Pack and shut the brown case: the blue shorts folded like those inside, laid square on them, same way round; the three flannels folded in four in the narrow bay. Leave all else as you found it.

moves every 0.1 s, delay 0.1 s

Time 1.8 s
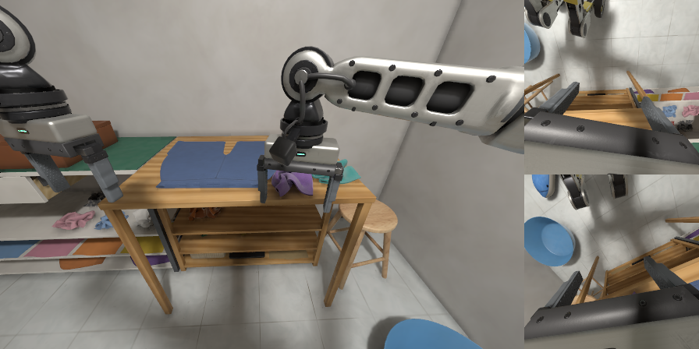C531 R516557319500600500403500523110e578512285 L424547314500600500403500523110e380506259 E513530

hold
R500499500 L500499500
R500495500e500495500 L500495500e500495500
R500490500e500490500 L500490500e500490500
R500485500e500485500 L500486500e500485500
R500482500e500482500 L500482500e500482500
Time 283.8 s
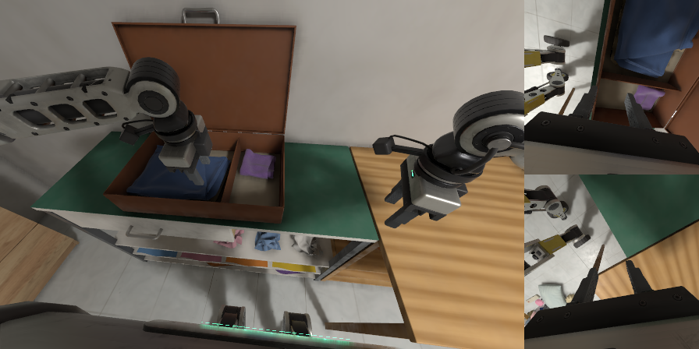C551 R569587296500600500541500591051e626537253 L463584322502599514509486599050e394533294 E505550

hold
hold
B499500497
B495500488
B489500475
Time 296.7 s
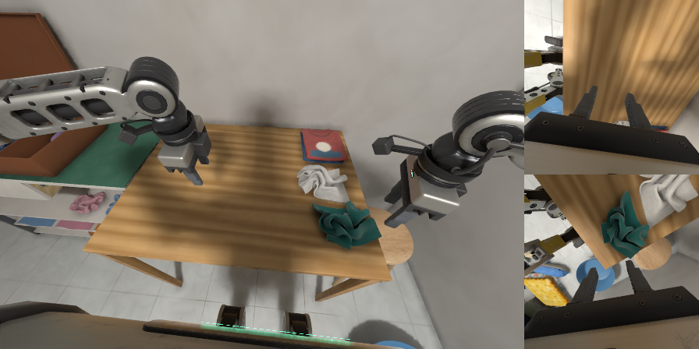C551 R569587297500600500541500591051e626537253 L463584322502599514509486599050e393533294 E505550

hold
hold
hold
E497501
E482507
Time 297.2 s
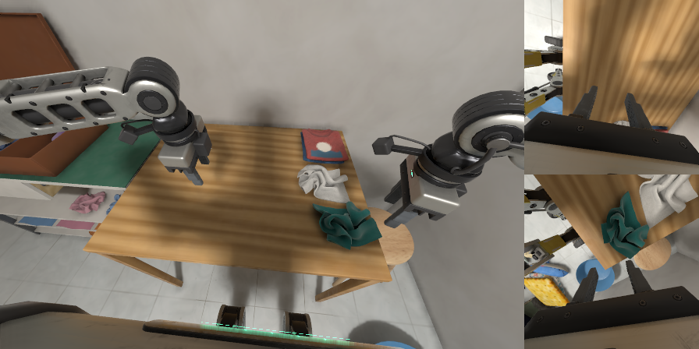C551 R568587297500600500541500591051e626537253 L463584322501599514509486599050e393533294 E505550

E460515
E447521
E454518
hold
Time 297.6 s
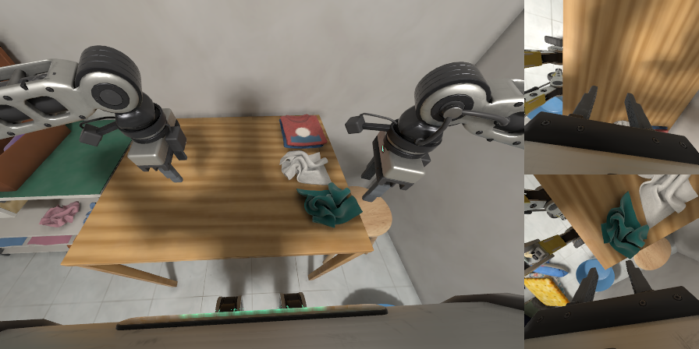C553 R559586306500600500529500596051e622536270 L452583317500599514496486599050e386532280 E497553

hold
hold
hold
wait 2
L503501501
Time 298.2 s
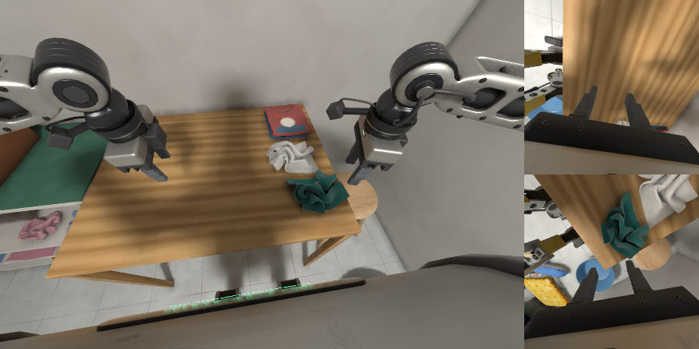C556 R552586312500600500520500598051e618535282 L444582313498599514486486598050e382532270 E492555

L517508505501501499500
L532515510501502499500
L539518512502503499500
L540518511502503498500
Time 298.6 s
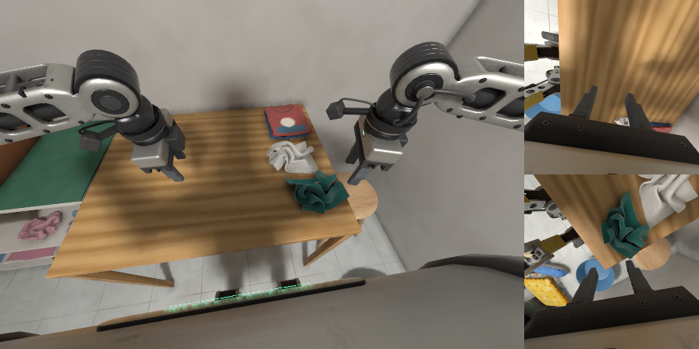C556 R552586312500600500520500598051e618535282 L451586315499599515488485598050e387534276 E492555

L540518511502503498500
L540518512502503498500
L540518512502503498500
L539518511502503498500e531509519
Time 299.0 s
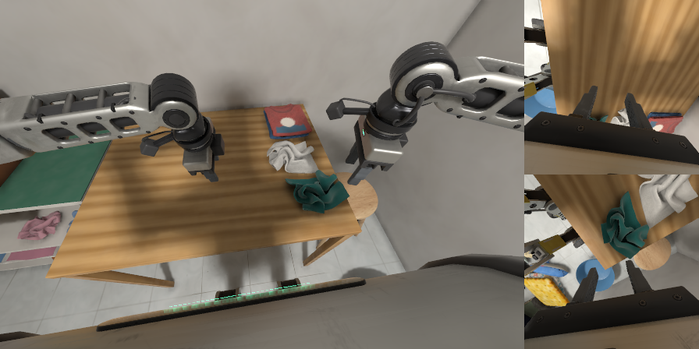C556 R552586312500600500520500598051e618535282 L471595321503598518492483598050e400540287 E492555

L539517511502502498500
L540517512502502498500
L540518511502503498500
L539518511502503498500
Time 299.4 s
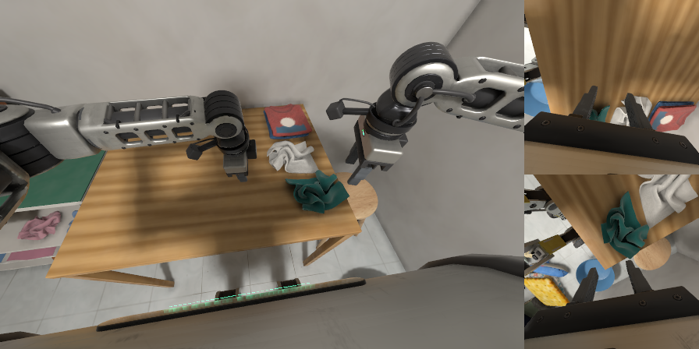C556 R552586312500600500520500598051e618535282 L489603326506598520496480598050e415544295 E492555

L539517512502503498500
L539518512502503498500
L539518512502503498500
L539517511502503498500
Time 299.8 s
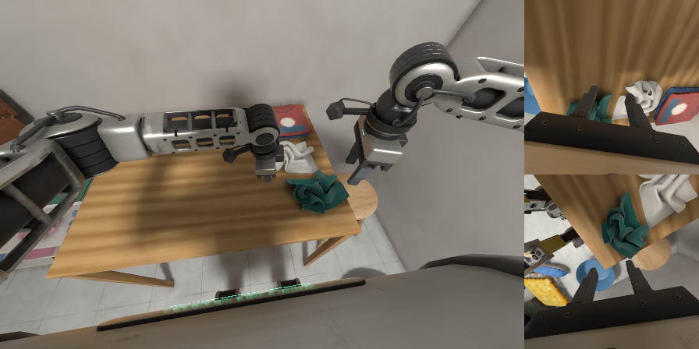C556 R552586312500600500520500598051e618535282 L507611331509597522500478598050e431550299 E492555

L540517511503503498500e539506501
L537516511
L522509507501501499500
L507503502501501499500
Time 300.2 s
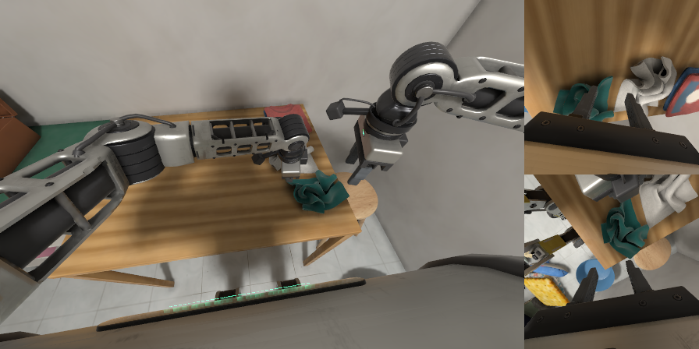C556 R552586311500600500520500598051e618535282 L523618336512596524502476597050e448553299 E492555

hold
hold
L499502501499493498500
L499503502498487497500
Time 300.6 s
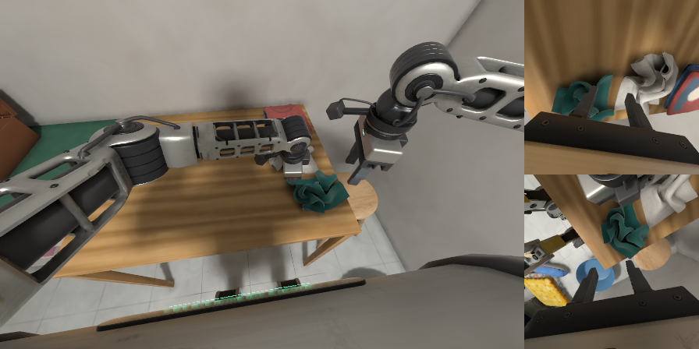C556 R552586312500600500520500598051e618535282 L524619336513596525503475597050e450554299 E492555

L500503502497484496500
L501503502497484496500
L500504502498484496500
L500503501498485496500
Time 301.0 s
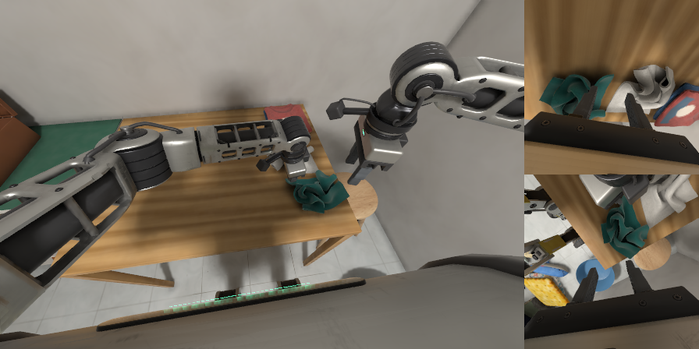C556 R552586312500600500520500598051e618535282 L524620337513596524480479596050e450556298 E492555

L500503502498485496500
L500504502498484496500
L500504501498484496500
L500503502498485496497
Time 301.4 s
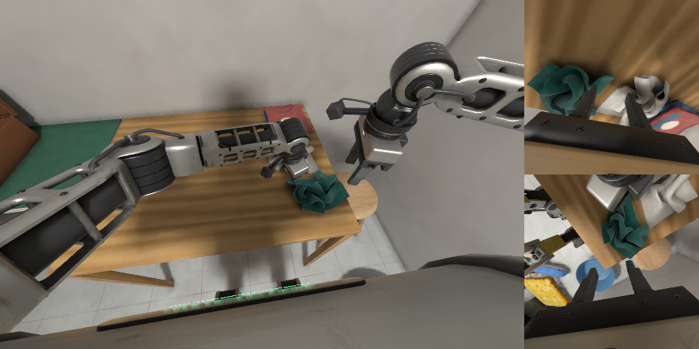C556 R552586312500600500520500598051e618535282 L524622337513596524453485587050e451559297 E492555

L500503502497485496500
L500503502497484496500
L500503502498484496500e501502499
L501503501498485496500
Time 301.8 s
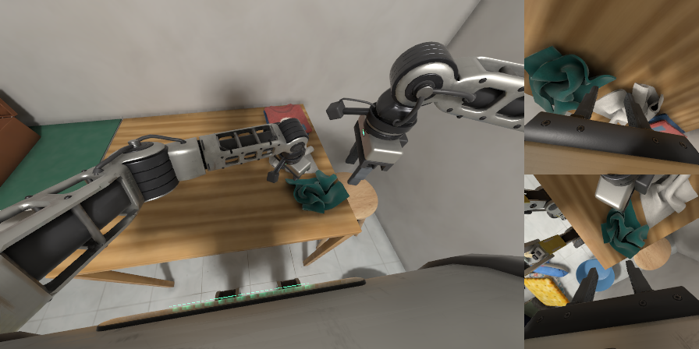C556 R552586312500600500520500598051e618535282 L524623338513596523433492573047e452561295 E492555

L501503501498485496500
L500504501498485496500
L500504502498485496500
L500503502497484496500
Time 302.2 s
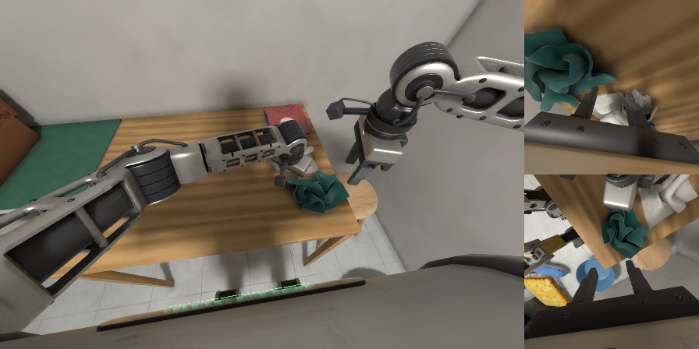C556 R552586312500600500520500598051e618535282 L524625339514596523417498556047e452563295 E492555

L500503502497484496500
L500504502498486497500
L500508501499492498500
L500513500500497499500
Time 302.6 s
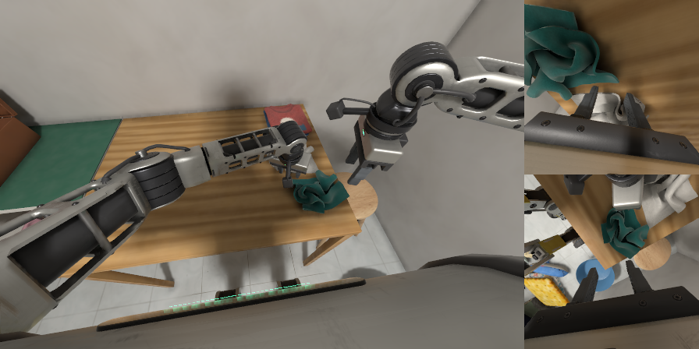C556 R552586312500600500520500598051e618535282 L524626340514596522407505536047e453565293 E492555

L500515500
L500514500
L500514500
L500513500
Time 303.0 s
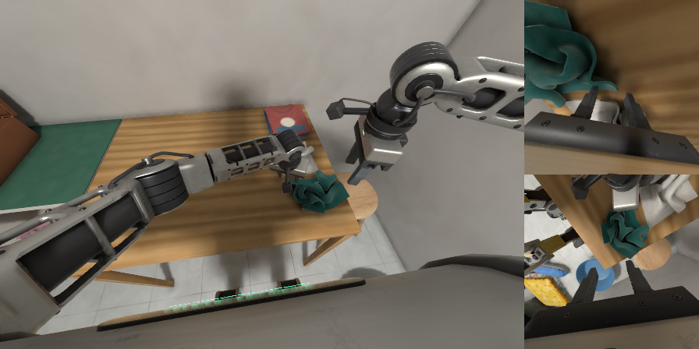C556 R552586312500600500520500598051e618535282 L524633340514596523406505535047e455567292 E492555

L500508500
hold
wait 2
L499501500
L500502500
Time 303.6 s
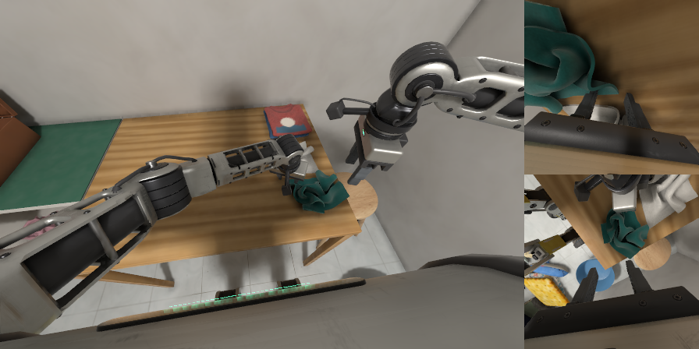C556 R552586312500600500520500598051e618535282 L524636340514596523407505535047e456569291 E492555

L500503500
L500503500
hold
hold
L500502500500500500490
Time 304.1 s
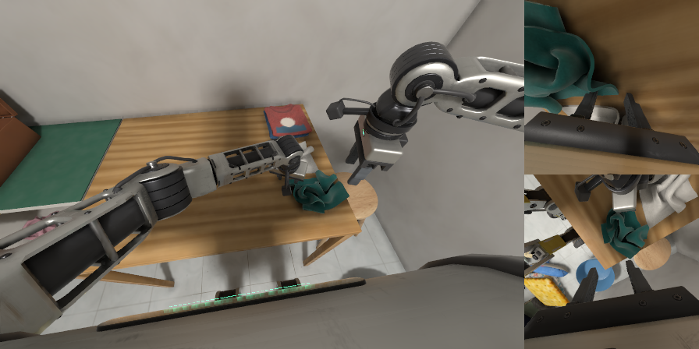C556 R552586312500600500520500598051e618535282 L524636340514596523407505535047e456569291 E492555

L502502499
L503502499499500501490
L503502498
L503503498500500500490
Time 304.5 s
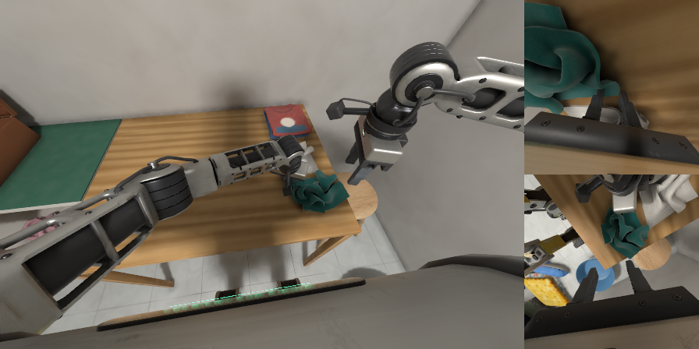C556 R552586312500600500520500598051e618535282 L525636340514596523407506535027e457569290 E492555

L504503498500500500490
L503502498500500500493
L504503498
L502503499500500500495
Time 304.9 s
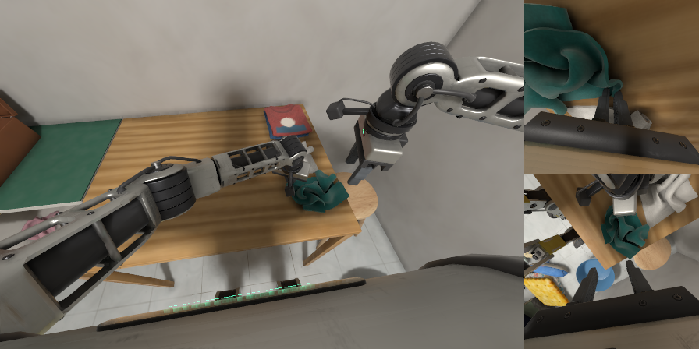C556 R552586312500600500520500598051e618535282 L526636339514596523407506535009e458569290 E492555

L501503499500500500495
hold
hold
hold
L500503500499500501490
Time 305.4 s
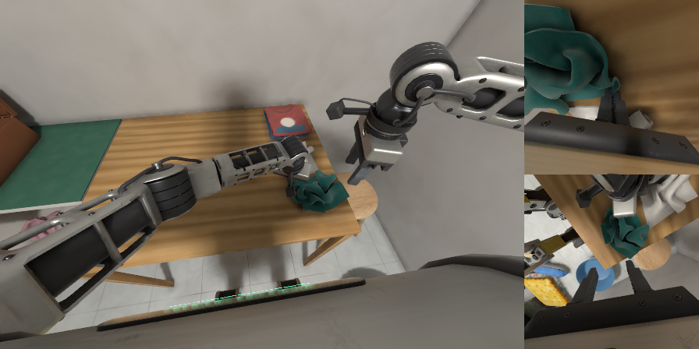C556 R552586312500600500520500598051e618535282 L527636339514596523407506535004e458569290 E492555

hold
L500503500500500500500
hold
hold
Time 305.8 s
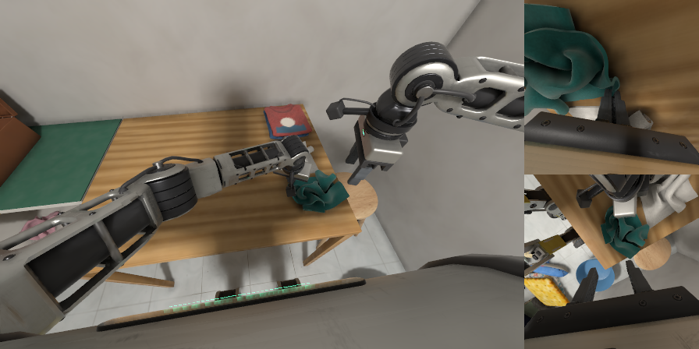C556 R552586312500600500520500598051e618535282 L527636339514596523407505535003e459569290 E492555

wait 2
L494497497
L488491495
L486487496
L486485496499499500500
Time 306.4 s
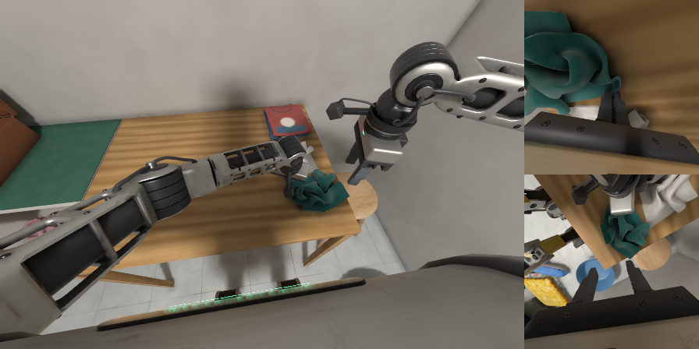C556 R552586312500600500520500598051e618535282 L525635338514596523407505535003e454569291 E492555

L482485494498498501500
L476484492497497502500
L473483491496496502500
L473483491496495502500
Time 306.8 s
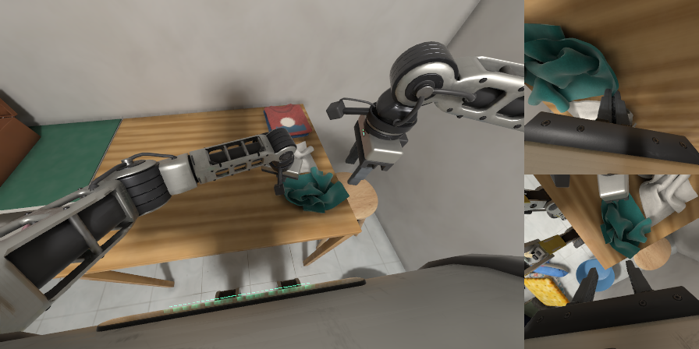C556 R552586312500600500520500598051e618535282 L516627335512597521406505532003e445568292 E492555

L473484491496496502500
L473484492496496502500e477492502
L473484492496495503500
L472485492496496503500
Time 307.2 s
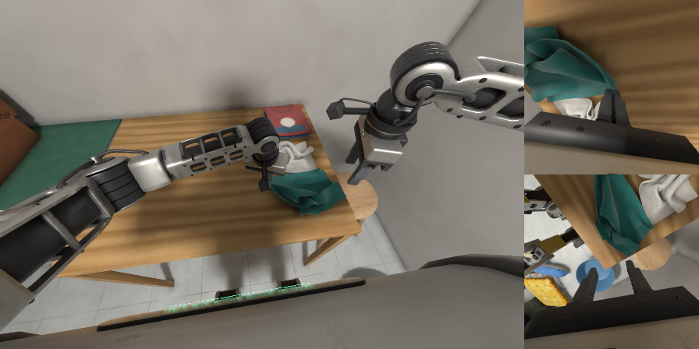C556 R552586312500600500520500598051e618535282 L504620331508598516403504526003e434566292 E492555

L470489493495498502500
L468494495494500502500
L467497496494501503500
L467496496494502503500
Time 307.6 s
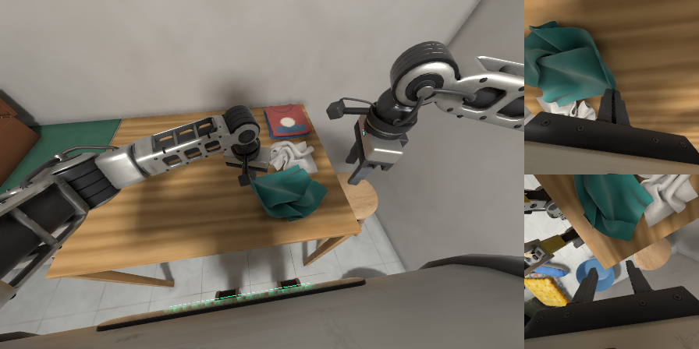C556 R552585312500600500520500598051e618535282 L490615328504599509403502522003e424564291 E492555

L467496495494502502500
L467497496495502502500
L470501502497503502500
L472504508499504501500
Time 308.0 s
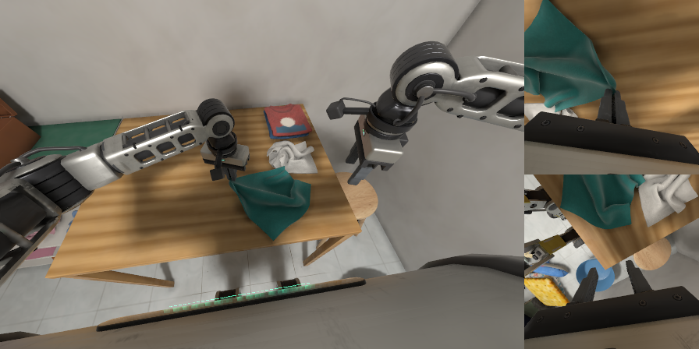C556 R552585312500600500520500598051e618535282 L476613326501600501403501525003e414562288 E492555

L473506511500505500500
L474506511500506500500
L474506510500506500500
L473506511500505500500e488493495
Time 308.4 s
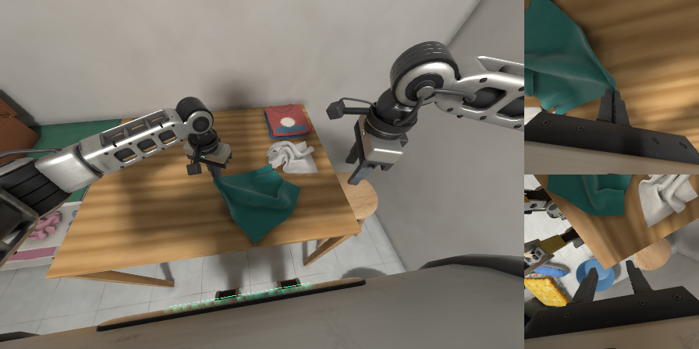C556 R552585312500600500520500598051e618535282 L465615330500600500405500532003e407560285 E492555

L473506510500506500500
L473506511500506500500
L474509511500504500500
L476512511500504500500
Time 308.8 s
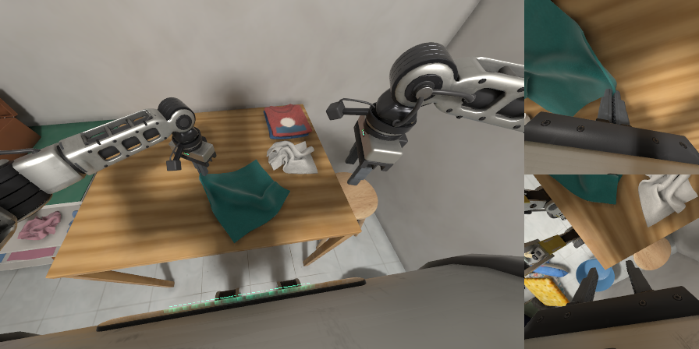C556 R552586312500600500520500598051e618535282 L451618335500600500409500541003e402558283 E492555

L476514511500504501500
L476514511501503501500
L476514511501503500500
L476514510500504500500
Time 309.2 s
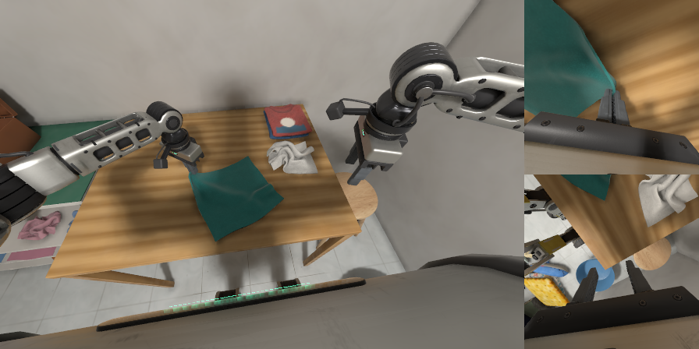C556 R552586312500600500520500598051e618535282 L442623340500600499411500545003e401559281 E492555

L477514511500504500500
L478512510500503500500
L487507506
L496502502
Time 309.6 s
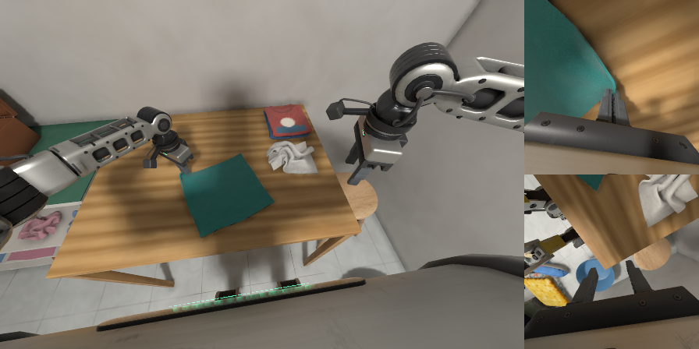C556 R552586312500600500520500598051e618535282 L430630345500600499413500550003e401560281 E492555

hold
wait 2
L500500500500501500500
hold
L501500501 B500500501
